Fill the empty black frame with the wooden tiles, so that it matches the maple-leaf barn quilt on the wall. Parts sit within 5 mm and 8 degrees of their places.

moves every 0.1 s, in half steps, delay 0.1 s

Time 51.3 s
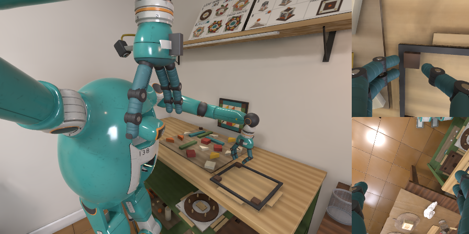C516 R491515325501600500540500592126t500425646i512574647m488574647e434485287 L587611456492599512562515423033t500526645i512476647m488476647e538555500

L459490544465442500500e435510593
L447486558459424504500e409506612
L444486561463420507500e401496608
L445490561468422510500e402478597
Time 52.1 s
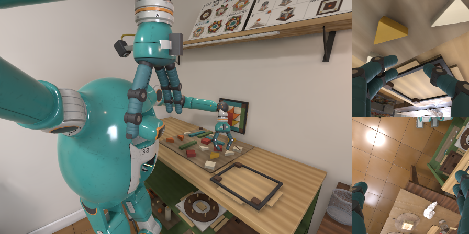C516 R492515325501600500540500592126t500425646i512574647m488574647e433485287 L567605475501592462600503508038t500528646i512473647m488473647e503550538

L435498566494416527500e401480539
L433500567499416530500
L434498564505416530500
L433500562509414531500
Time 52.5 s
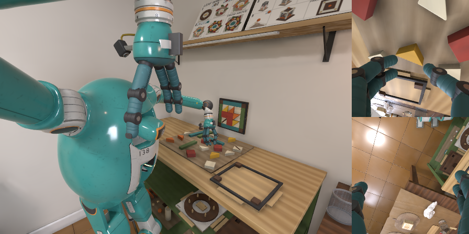C516 R491515325501600500540500592126t500425646i512574647m488574647e433485287 L553605489509591459574521564038t500528646i512473647m488473647e481545548

L433502562511412530500
L435504562515412529500e435484505
L435504560518412530500
L437508559519410528500
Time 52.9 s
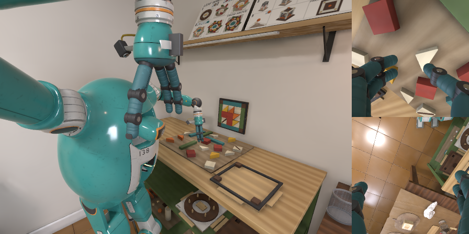C516 R491515325501600500540500592126t500425646i512574647m488574647e434485287 L538605503512596475513524596038t500528646i512473647m488473647e464540551

L440512556520416525500e461500497
L449512545517428522500e467530494
L463512535514444517500e477534493
L474510523510462512500e486524494
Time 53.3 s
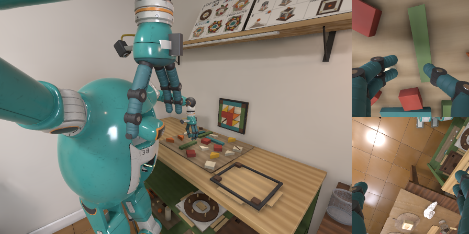C516 R491515325501600500540500592126t500425646i512574647m488574647e434485287 L525607516504600494451508587038t500528646i512473647m488473647e454541550

L483506514506478506500e492520494
L495502506503490503500
hold
hold
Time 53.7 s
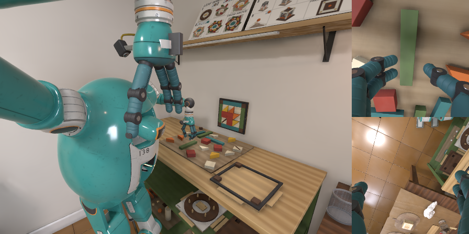C516 R491515325501600500540500592126t500425646i512574647m488574647e433484287 L521608519500600500434500575038t500528646i512473647m488473647e452545549

hold
L499510490501502497500
L499520482503504497500
L500526485
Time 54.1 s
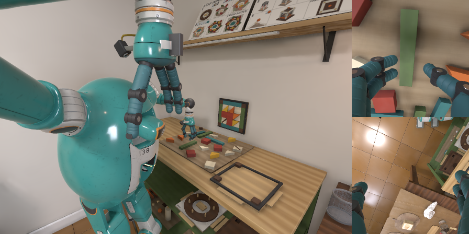C516 R491515325501600500540500592126t500425646i512574647m488574647e433485287 L521609519500600500434500575038t500528646i512473647m488473647e452546549

L501530496
L500534500
L500534500m500501500
L500526500t500496499i500503499m500504499
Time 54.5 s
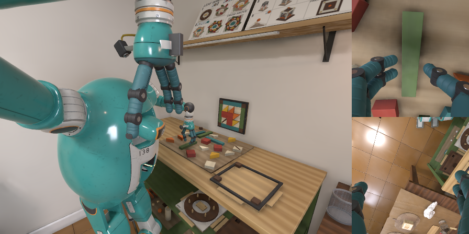C516 R491515325501600500540500592126t500425646i512574647m488574647e433485287 L521617517501600501435500576038t500528646i512473647m488473647e453549548

L499516498t500498500i500502500m500502500
L500508500t500496499i500503499m500503499
Lt500500501i500500501m500499500
Lm500499500
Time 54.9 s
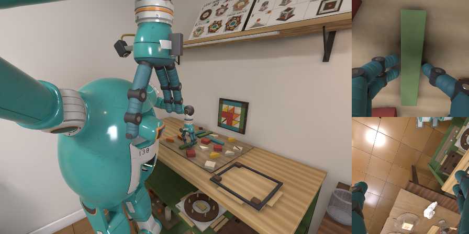C516 R491515325501600500540500592126t500425646i512574647m488574647e433485287 L521620517501600501435500576033t500526646i512475647m488475646e453551548

Lt500497500i500503500m500504500
Lt500495500i500505500
Lt500494500i500506500m500505500
Lt500495500i500505500m500505500
Lt500498499i500501499m500501499
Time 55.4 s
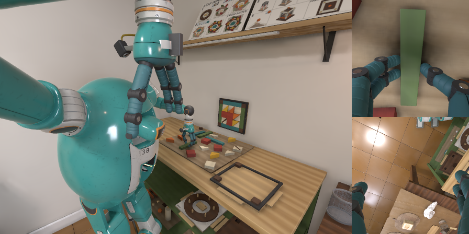C516 R491515325501600500540500592126t500425646i512574647m488574647e433485287 L521620517501600501435500576026t500522646i512479647m488479647e453551548

Lt500495498i500504499m500504499
Lt500491497i500507498m500506498
Lt500490497i500508498m500508498
L500498500t500489497
L500488500i500508498m500508498
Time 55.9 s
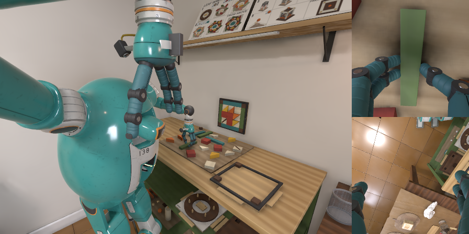C516 R491515325501600500540500592126t500425646i512574647m488574647e433485287 L521620517501600501435500576025t500521646i512479647m488479646e453550548

L500476500
L500464500
L500458500
L500460500
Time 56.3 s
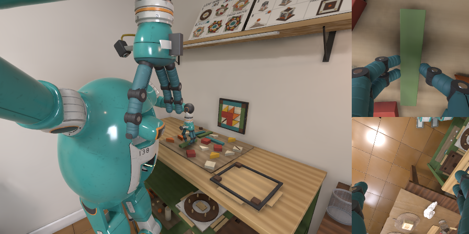C516 R491515325501600500540500592126t500425646i512574647m488574647e433485287 L521614517501600501435500576025t500521646i512479647m488479647e453548548

L500470500
L500484500
hold
hold
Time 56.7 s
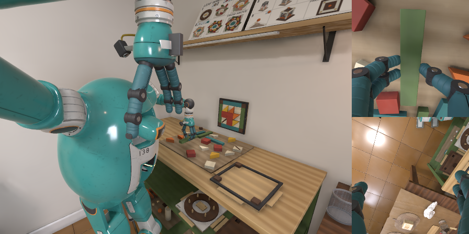C516 R491515325501600500540500592126t500425646i512574647m488574647e433485287 L521609517501600501435500576025t500521646i512479647m488479647e453546549

L500500500
L504498499500502500500
L520494496497516497500
L541492490494532495500
L568490475492554494500e565486507
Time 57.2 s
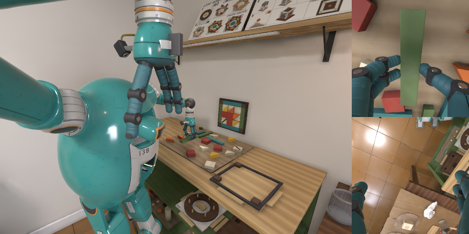C516 R491515325501600500540500592126t500425646i512574647m488574647e433485287 L524608516502600500442502581025t500521646i512479647m488479647e454546549

L591488462491574492500
L602488445491584492500
L600490431492586494500
L583494424494582495500
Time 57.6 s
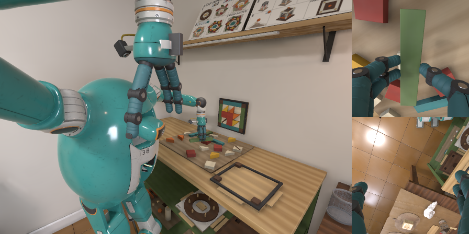C516 R491515325501600500540500592126t500425646i512574647m488574647e434485287 L544606506503600492495509599025t500521646i512479647m488479647e474543549

L566496423496578495500
L554498418498578494500
L544500413499578496500e586524459
L535500410499580498500e581550450
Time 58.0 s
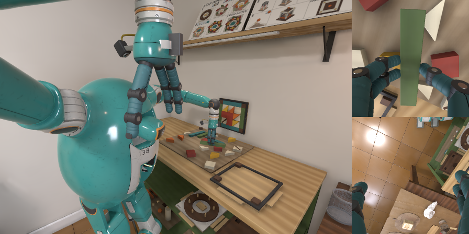C516 R491515325501600500540500592126t500425646i512574647m488574647e434485287 L558605489499599489552509585024t500521646i512479647m488479647e498539543

L527502404501586497500e578554442
L518504402501588497500
L517500405501590497500
L513502412504590499500
